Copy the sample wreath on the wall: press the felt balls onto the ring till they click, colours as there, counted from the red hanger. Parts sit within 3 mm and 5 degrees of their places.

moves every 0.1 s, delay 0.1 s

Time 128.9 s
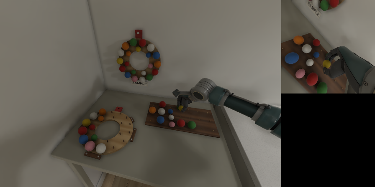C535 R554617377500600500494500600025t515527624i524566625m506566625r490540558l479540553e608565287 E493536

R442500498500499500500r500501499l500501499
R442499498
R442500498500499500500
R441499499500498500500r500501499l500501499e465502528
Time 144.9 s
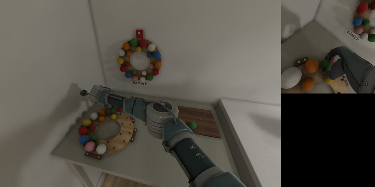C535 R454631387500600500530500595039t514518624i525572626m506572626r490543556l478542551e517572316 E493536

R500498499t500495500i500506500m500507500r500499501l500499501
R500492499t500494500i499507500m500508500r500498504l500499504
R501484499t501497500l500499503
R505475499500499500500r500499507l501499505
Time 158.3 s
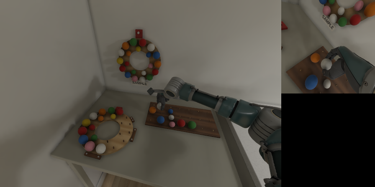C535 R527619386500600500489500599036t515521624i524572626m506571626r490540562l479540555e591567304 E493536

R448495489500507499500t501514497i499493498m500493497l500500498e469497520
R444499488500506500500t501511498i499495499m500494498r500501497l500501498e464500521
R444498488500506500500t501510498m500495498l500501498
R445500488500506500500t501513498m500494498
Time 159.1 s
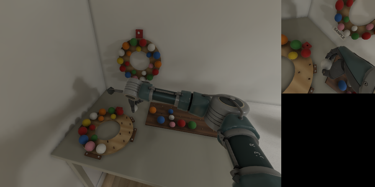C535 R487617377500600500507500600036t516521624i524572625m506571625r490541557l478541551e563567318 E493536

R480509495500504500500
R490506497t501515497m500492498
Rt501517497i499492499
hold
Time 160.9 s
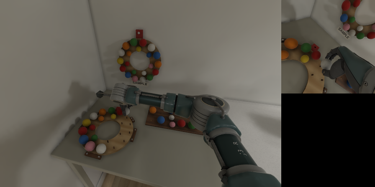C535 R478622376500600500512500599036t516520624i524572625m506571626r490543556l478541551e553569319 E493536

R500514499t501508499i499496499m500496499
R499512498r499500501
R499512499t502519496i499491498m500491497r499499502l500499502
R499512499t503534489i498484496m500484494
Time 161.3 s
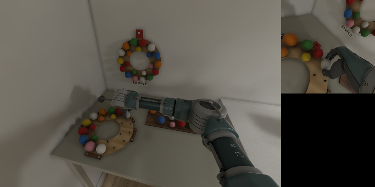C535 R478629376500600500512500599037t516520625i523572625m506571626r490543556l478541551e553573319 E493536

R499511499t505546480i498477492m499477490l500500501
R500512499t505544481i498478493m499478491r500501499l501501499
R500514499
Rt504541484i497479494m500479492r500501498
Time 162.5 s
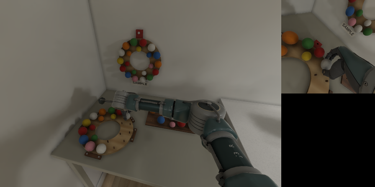C535 R478631376500600499513501599035t515520624i524570625m506570626r490543556l478542551e553573319 E493536

Rt502524494i498489498m500488496
Rt502527493i498487497m500486495
Rt502528492i498486496
R499500499t501514498i499493499m500493498
R500502499t500499500i500501500m500501500
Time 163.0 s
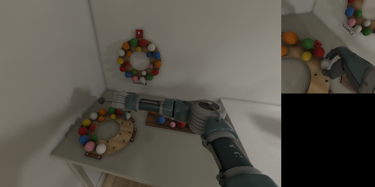C535 R478630376500600500512500599035t515521624i524571625m506570626r490543556l478542551e553573319 E493536

Rt500499500
R499501499t500499500i500502500m500502500
R499501499t500499500i500502500m500502500
R499500499t500497500i500503500m500503500
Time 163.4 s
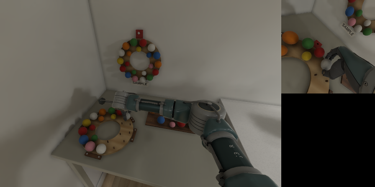C535 R478631376500600500512500599040t515518625i524573626m506573626r490543556l478542551e553574319 E493536

R500495499t500493500i500507500m500508500r500498503l500499503
R500488499t500499500i500503500m500504500r500498506
R503477499500501500500t500503500i500499500m500499500r500500505l501497504
R507469500500502500500r500500503l501499504
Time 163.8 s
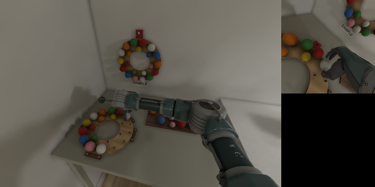C535 R478628376500600500513500599049t515514625i524578626m506578626r490541560l478540554e553573319 E493536

R517469501500505500500r500500502l501499504
R529477504500508499500i500499500r500500502l500501503e517488498
R541487506500510500500r500500502l500500502e526491495
R550493508500511500500r500500502e532494492
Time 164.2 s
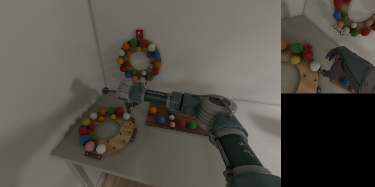C535 R487618378500600500521500598043t515518625i524575626m506575626r490541563l478539558e558568319 E493536

R555497508500511500500e534497490
R556498508500511499500l501500501
R556499508500511499500r500499501
R556500508500511500500t500501500
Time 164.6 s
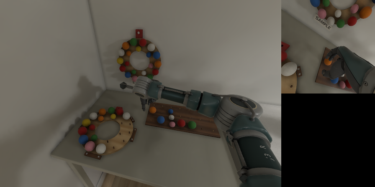C535 R509616382500600500535500594043t515518625i524575626m506575626r490541565l479539560e571566315 E493536

R556500508500511500500
R556500508500511500500e526497486
R552501508500511500500
R546503507500511500500
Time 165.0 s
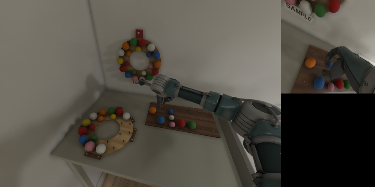C535 R532617385500600500549500587042t515519625i524575626m506575626r490540566l479539560e583566309 E493536

R535509505500510499500
R524513503500508499500
R513513501500505499500
hold
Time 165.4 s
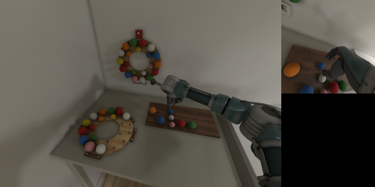C535 R545621388500600499560500580042t515519625i524575626m506575626r490540566l479539560e587567306 E493536

hold
hold
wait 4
R499511500
R498524501
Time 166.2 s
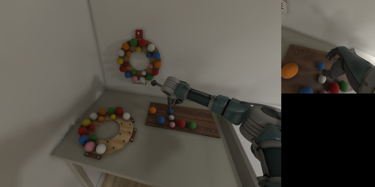C535 R546622388500600500561500580042t515519625i524575626m506575626r490540566l479539560e588568306 E493536

R499528500
R499521500e497507501
R500513499
R499507499t500503500i500496500m501496500
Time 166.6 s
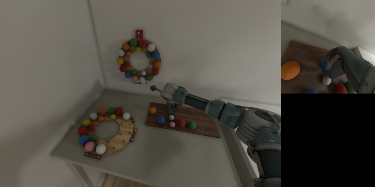C535 R545631388500600499561500580042t515519625i524575626m506575626r490540566l479539560e586572306 E493536

Rt500505500i500494500m501494500
R499501499t499505500i500494500m500494500
Rt499505500i500494500m500494500
Rt500501499i500498499m500498499
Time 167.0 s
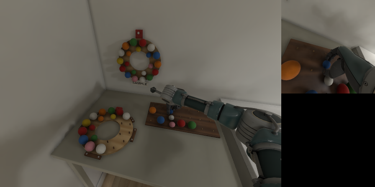C535 R545633389500600500561500580032t515523625i524570626m507570626r490540566l479539560e586572306 E493536

Rt501507498i499495499m500496498r500500499l500500499
R499498498t501514496i499493498m500493497r500500497l500500497
R499492498t501518496i499491498m499491497
R499483498t501516496r500500497l501500497
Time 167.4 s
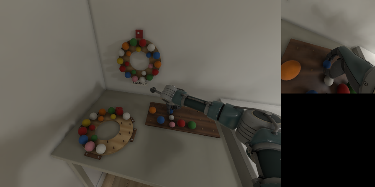C535 R545633389500600500560500580026t515526624i524566625m506567625r490540565l479539559e586572306 E493536

R496468498501499500500r500500497l501501497
R491459496500496500500
R482463494500490500500r500500497l500500498e503483500
R474477491500484500500l500500498
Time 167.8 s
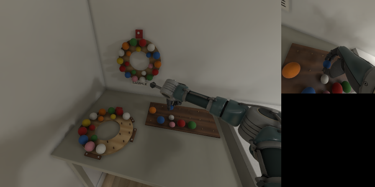C535 R544623388500600500559500581025t515527624i524565625m506566625r490540561l479540555e587569306 E493536

R466489489500481500500r500501497l500500498
R461495487500481500500
R457498486500481500500t500516496l500501498
R457499486500481500500
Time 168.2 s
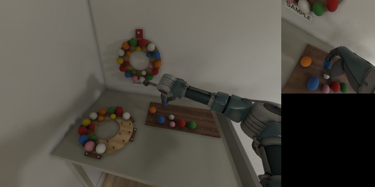C535 R532616384500600500538500592025t515527624i524565625m506566625r490541558l479540553e587565307 E493536

R458500486500481500500m500493498r500501499l500501499
R458500486500481500500e490499506
R457499486500481500500e488499507
R457498487500481500500t501515496r499501499l500501500e486499508
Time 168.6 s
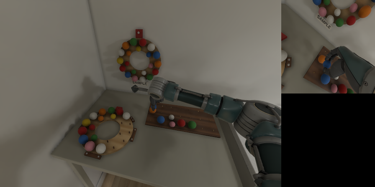C535 R515616379500600500512500599025t515527624i524565625m506567625r490542557l478541551e583566309 E493536

R458500486500481500500e487501507
R458500487500481501500t501514497r500501499
R458500486500481501500
R458500486500481500500t501513497i499493498
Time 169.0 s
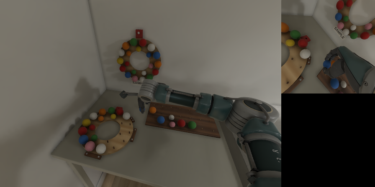C535 R498616374500600500486500599025t514527624i524565625m506567625r490543556l478542551e578566312 E493536

R458499486500481500500m500494498
R459499487500481500500t501511497i499494498m500495498e480501508
R463502488500481500500t501510498i499495499e484500506
R468506490501481500500m500496499
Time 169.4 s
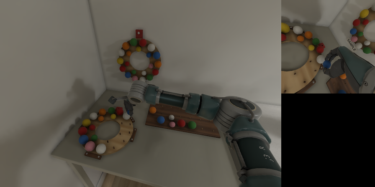C535 R482616368500600500460500592025t514526624i524565625m506567625r490543556l478542551e570567315 E493536

R477511492500484501500t501512497m500495499
R485514494500488501500i499494498
R492510497t500511497
R497505498500498500500t500509498i499495498m500495498
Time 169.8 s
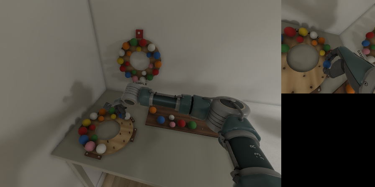C535 R472620365500600500441500580025t515526624i524566625m506567626r490543556l478542551e566569317 E493536

R499500499
Rt501512497i499494498m500494498
Rt501515496i499492498m500493498
R500504498t502518495i499491498m500492497
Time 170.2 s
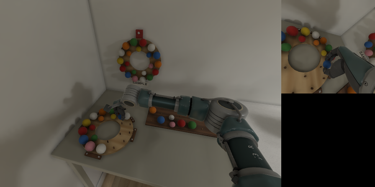C535 R471622365500600500439500579025t514526624i523565625m506566625r490543556l478542551e565570317 E493536

R500512497t502518495
R501518497i499490497m500491497
R500518498t501517495i499491497m500492497
R500515499t501516496i499492498m500492498
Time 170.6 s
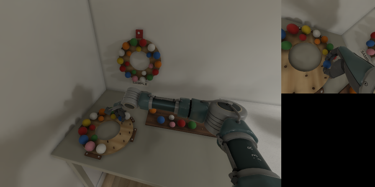C535 R472625365500600500439500579024t515527624i524565625m506566625r490543556l478542551e565572316 E493536

R499513499t501515496m500493498
R500512499t503526491i498487496m499487495r500500501
R499512499t505540482i497479492m499480491
R499511499t505542480i496478491m499478490e498503500
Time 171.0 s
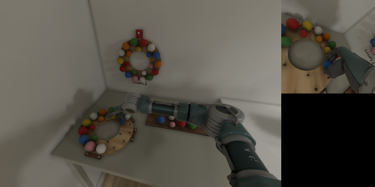C535 R472631365500600500439500579024t514527624i524565625m506566626r490543556l478542551e565575316 E493536

R499511499t505542480i496477491
R500512499t506541481i496479492m498480491r500500499
R500512499t506538483i497480493m498481492
R500508499t505535486i497484495m499483493
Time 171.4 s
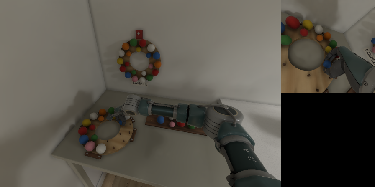C535 R471633366499600501439499579022t514527624i525563625m506565625r490543556l478542551e564576317 E493536

R500503499t505532488i497486495m501485494
R500498498t504529489i497487495m501486494
R500496498t503527490i497488496m500487495
R500495498t503526491
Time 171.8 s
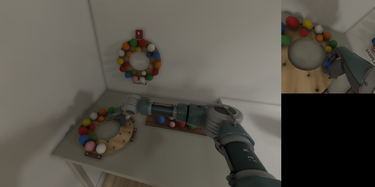C535 R472633365500600500439500579023t514527624i524564625m506565625r490543556l478542551e565575316 E493536

Rt503525492m499487495
Ri498488496
R499496499
hold
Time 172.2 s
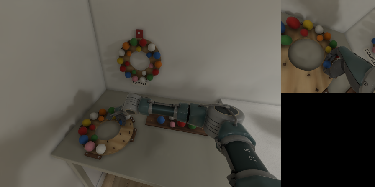C535 R472632364500600500439500579024t514527624i523565625m505566625r490543556l478542551e565575316 E493536

Rt502519495i499491498m500490497
R500500499t501507499i500497499m500497499
R500502499t500499500i500501500m500501500
hold
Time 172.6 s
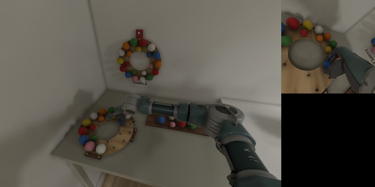C535 R472632365500600500439500579025t514526625i524565625m505566626r490543556l478542551e565575316 E493536

R499500499t500499500i499502500m500502500
Rt500498500i500502500m500502500
R499498499t500494500i500506500m500505500r500499501l500499501
R499492499t501493500i500507500m500506500r500497503l500500503
R500484499t501496500m501505500r500498506l500499504
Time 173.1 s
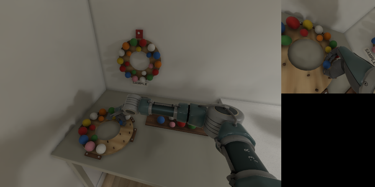C535 R472632365500600500439500579033t514522625i524569625m505570626r490542556l478542551e565575316 E493536

R503471499500502500500r500499504l501497504
R508463499500504500500r500500503l501498504e506481501
R515467500500510500500r500500502l501499503e510482499
R523479502500515500500t500501500r500500502e513487497
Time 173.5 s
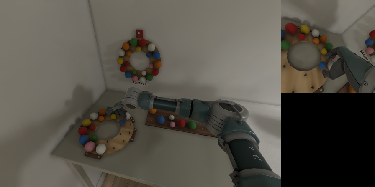C535 R474622365500600500441500581042t515518625i523574625m506575626r490540562l478539556e567570316 E493536

R532490503500519500500r500500502l500500502
R537495504500519500500r500500502
R539498505500519500500r500500502
R539500505500519499500r500500502
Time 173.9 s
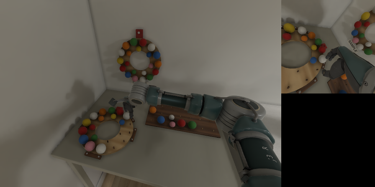C535 R485616367499600500462499592041t515519625i523574625m506575626r490540564l478539559e574566314 E493536

R539500504500519499500
R540499504500519499500e519496490
R540499504500519500500
R540499505500519500500
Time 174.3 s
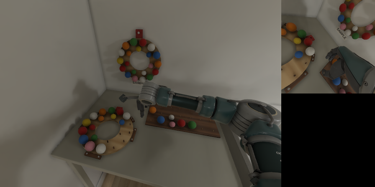C535 R501616369500600500488500599041t515519625i523574625m506575626r490540566l478539559e582566310 E493536

R539500505499519500500
R539500505500519499500
R539500505500519499500
R539500504500519500500e513497491
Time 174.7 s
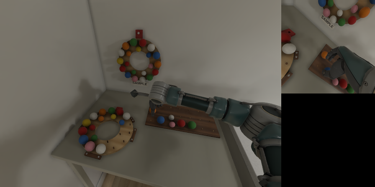C535 R518616372500600500514500599041t515519625i523574625m506575626r490540566l478539559e588566306 E493536

R540499505500519500500
R539499504500519500500
R535502504500519500500
R529506503500518499500
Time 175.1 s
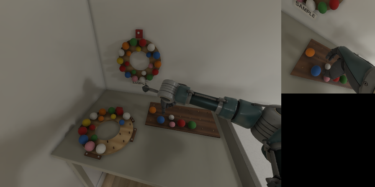C535 R534616374499600500540500592041t515519625i523574625m506575626r490540566l478539559e593565302 E493536

R521511502500516499500
R513514501500512499500
R506511500500507500500
hold
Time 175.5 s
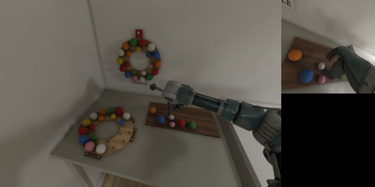C535 R544620376500600500559500581041t515519625i523574625m506575626r490540566l478539559e594567301 E493536

hold
hold
R500512499
R500525499e499506500
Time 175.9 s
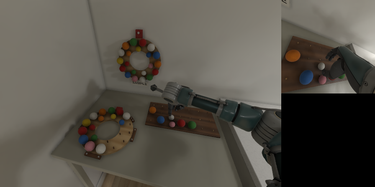C535 R544622376500600500561500579041t515519625i523574625m506575626r490540566l478539559e594568302 E493536

R500529499e498509500
R500520500
R499512499
R499507499t500503500i500497500m500496500
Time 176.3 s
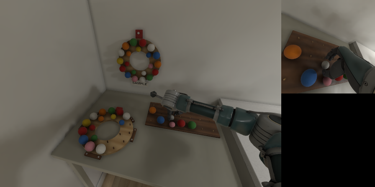C535 R544632376500600500561500579041t515519625i523574625m506575626r490540566l478539559e593571301 E493536

R499503499t500506500i500495500m500494500
Ri500495500m500494500
R499500499t500505500i500495500m500495500
Rt500502499i500499500m500498499
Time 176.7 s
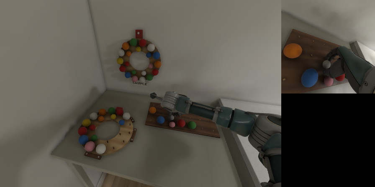C535 R544633376500600500561500579030t515524625i523569625m506569626r490540566l478539559e593572301 E493536

Rt500508498i500497499m500496498r500500499l501500499
R499498499t501514496i499494498m500493497r500500497l501500497
R499492498t501516496i499492498m500491497
R499483498r500500497l501500497
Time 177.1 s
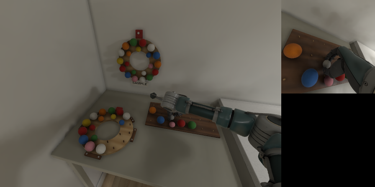C535 R544633376500600500561500579026t515527624i523567625m506567625r490540564l479539557e593572302 E493536

R495468496500498500500r500500497
R488459494500495500500t501515496r500500497l500500498
R476463489500489500500r500500497l500500498e500486502
R466477484500484499500e498489503
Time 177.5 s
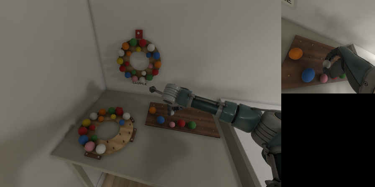C535 R541621374499600500557500582025t515527624i523567625m506567625r491540561l479539555e593569301 E493536

R456489479500481499500r500501497l500501498e493495506
R449495476500480500500e490499508
R445499475500480500500e485502511
R444499475500480500500r499501499l500501499e483503512
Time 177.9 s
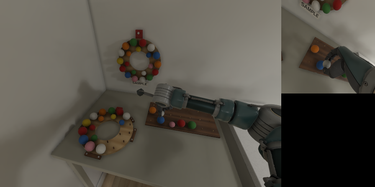C535 R524616366500600500534500594025t515527624i523567625m506567625r491541558l479540552e591566304 E493536

R444500474500480500500e481501513
R445500474500480500500
R445500474499480500500r500501499l500501499
R445499475499480500500
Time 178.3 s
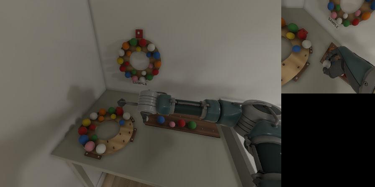C535 R502616356500600501507499600025t515527624i523567625m506567625r490541557l478541552e583566309 E493536

R445499475500480500500
R445499474500480500500e471500513
R445500474500480501500e469500512
R446500475500480500500e468501511
